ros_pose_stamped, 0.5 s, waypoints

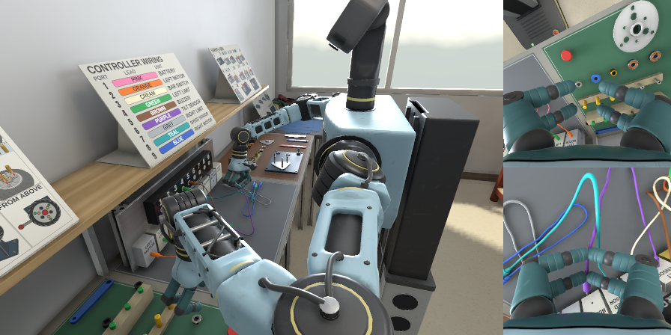R 457 -235 90, 3 24 -97, 43 87 23, 0, tips 19 -5 109, 19 7 109, -19 7 108, -19 -8 108. L 329 329 171, 0 0 -100, 39 92 0, 26, tips 19 21 109, 19 -21 109, -19 -21 109, -19 21 109. Base. Camera 99 666 660, 28 -85 -44, -96 -29 -4
right_pose: {position: {x: 0.4572, y: -0.2353, z: 0.0905}, orientation: {x: -0.219, y: -0.968, z: -0.123, w: 0.011}}
right_gripper: {position: 0.0000}
right_thumb: {thumb_x: 0.0186, thumb_y: -0.0046, thumb_z: 0.1092}
right_index: {index_x: 0.0186, index_y: 0.0074, index_z: 0.1093}
right_middle: {middle_x: -0.0186, middle_y: 0.0066, middle_z: 0.1083}
right_ring: {ring_x: -0.0186, ring_y: -0.0083, ring_z: 0.1085}
left_pose: {position: {x: 0.3289, y: 0.3292, z: 0.1715}, orientation: {x: 0.196, y: 0.981, z: -0.002, w: 0.002}}
left_gripper: {position: 0.0263}
left_thumb: {thumb_x: 0.0186, thumb_y: 0.0212, thumb_z: 0.1087}
left_index: {index_x: 0.0186, index_y: -0.0213, index_z: 0.1092}
left_middle: {middle_x: -0.0186, middle_y: -0.0209, middle_z: 0.1090}
left_ring: {ring_x: -0.0186, ring_y: 0.0212, ring_z: 0.1089}
base: {forward: 0.0000, left: 0.0000, turn_left: 0.000}

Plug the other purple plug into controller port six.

right_pose: {position: {x: 0.4751, y: -0.1906, z: 0.1333}, orientation: {x: -0.028, y: -0.872, z: -0.489, w: 0.011}}
right_thumb: {thumb_x: 0.0186, thumb_y: 0.0044, thumb_z: 0.1012}
right_index: {index_x: 0.0186, index_y: -0.0073, index_z: 0.0968}
right_middle: {middle_x: -0.0186, middle_y: -0.0056, middle_z: 0.0982}
right_ring: {ring_x: -0.0186, ring_y: 0.0047, ring_z: 0.0976}
left_pose: {position: {x: 0.3286, y: 0.3287, z: 0.1718}, orientation: {x: 0.196, y: 0.981, z: -0.001, w: 0.002}}
left_gripper: {position: 0.0265}
left_thumb: {thumb_x: 0.0186, thumb_y: 0.0213, thumb_z: 0.1085}
left_index: {index_x: 0.0186, index_y: -0.0212, index_z: 0.1086}
left_middle: {middle_x: -0.0186, middle_y: -0.0205, middle_z: 0.1091}
left_ring: {ring_x: -0.0186, ring_y: 0.0208, ring_z: 0.1090}
base: {forward: 0.0001, left: 0.0000, turn_left: 0.000}
